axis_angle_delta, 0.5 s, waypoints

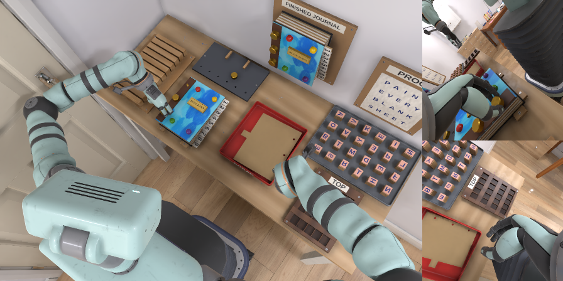R 394 -159 162, 29 64 -71, -28 -65 -71, 20, tips 13 23 104, 20 56 105, 5 56 105. L 422 285 62, 0 -1 -100, 13 99 -1, 16, tips 14 -25 104, 20 -53 105, 5 -53 105. Base. Camera 163 -223 1029, 24 29 -92, 54 -83 -12

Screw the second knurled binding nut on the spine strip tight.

right position: 0.0 -0.1 0.0; rotation: 0.96 0.07 0.27 0.1; gripper: 2.0; thumb: 0.0 -0.1 0.0; index: 0.0 0.0 0.0; middle: 0.0 0.1 0.0
left position: 0.0 -0.1 0.0; rotation: 0.04 -0.01 -1.00 8.5; gripper: 1.9; thumb: 0.0 0.1 0.0; index: 0.0 -0.1 0.0; middle: 0.0 -0.2 0.0
base: 0.0 0.0 0.0
